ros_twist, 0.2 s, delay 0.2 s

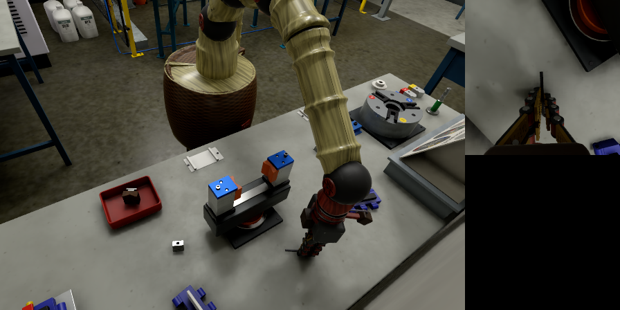R 669 -378 18, 0 0 -100, -63 78 0, 5. Camera 684 -769 692, -39 56 -73, 78 63 7

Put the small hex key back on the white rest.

twist: {linear: {x: -0.051, y: 0.006, z: 0.185}, angular: {x: 0.00, y: 0.00, z: 0.81}}
gripper: {position: 0.000}
